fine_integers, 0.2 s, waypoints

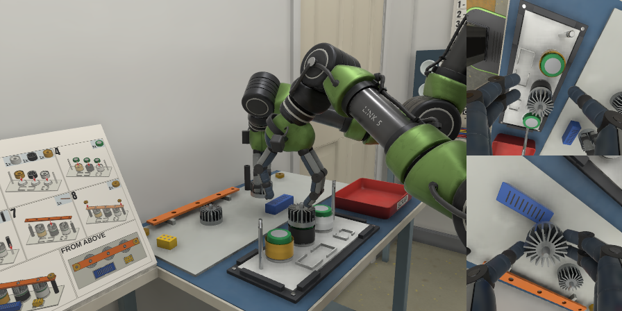R 551 -20 78, 1 0 -100, -62 78 0, 47, tips 0 -32 145, 12 32 146, -12 33 146. L 373 129 129, 0 -1 -100, 98 21 0, 62, tips 0 40 146, 12 -39 146, -12 -39 146. Base. Camera 2 701 375, 64 -73 -24, -75 -66 -4
55106,-1980,7811,-10300,29609,18,4700,0,-3168,14466,1151,3230,14648,-1152,3255,14640,37346,12915,12935,19659,24407,-40,6248,0,4049,14570,1152,-3916,14633,-1151,-3903,14638,0,0,0

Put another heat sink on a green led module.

48996,-1875,8847,-12230,28936,27,3234,0,-1585,14032,1151,1732,14349,-1152,1754,14341,36771,15826,12965,19676,24554,-44,6270,0,4041,14576,1152,-3871,14637,-1151,-3858,14642,-18,-43,-2
